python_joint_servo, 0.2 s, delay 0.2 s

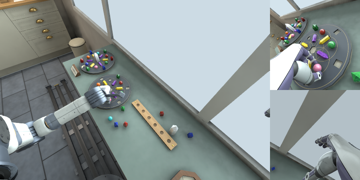R joints 93 21 -65 84 57 -97 54, 641 -63 395, 0 0 -100, 100 0 0, 96, tips 15 -12 123, 21 106 124, 4 106 125, -13 107 122, -28 104 102. L joints -16 29 6 128 -6 -96 65, 380 419 36, 3 5 -100, -50 -86 -5, 11, tips 16 -28 124, 15 -63 126, 7 -45 62, -10 -43 56, -22 -42 51. Torso joints 720. Camera 276 11 632, 35 49 -79, 81 -59 -1
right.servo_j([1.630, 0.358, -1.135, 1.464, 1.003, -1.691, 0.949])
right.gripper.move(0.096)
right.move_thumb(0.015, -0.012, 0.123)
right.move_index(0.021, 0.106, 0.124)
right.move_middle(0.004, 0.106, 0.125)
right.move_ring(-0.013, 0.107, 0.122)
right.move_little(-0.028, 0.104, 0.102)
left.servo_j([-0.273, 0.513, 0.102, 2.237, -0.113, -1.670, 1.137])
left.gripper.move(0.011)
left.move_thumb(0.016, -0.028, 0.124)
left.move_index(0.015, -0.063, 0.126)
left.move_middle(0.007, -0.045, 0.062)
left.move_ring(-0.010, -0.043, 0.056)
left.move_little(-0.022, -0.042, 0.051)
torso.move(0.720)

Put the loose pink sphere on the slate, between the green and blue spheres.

right.servo_j([1.632, 0.357, -1.134, 1.463, 1.004, -1.692, 0.948])
left.servo_j([-0.275, 0.523, 0.096, 2.236, -0.109, -1.669, 1.148])
left.gripper.move(0.000)
left.move_thumb(0.017, -0.040, 0.121)
left.move_index(0.017, -0.051, 0.122)
left.move_middle(0.007, -0.045, 0.063)
left.move_little(-0.021, -0.042, 0.051)
torso.move(0.719)
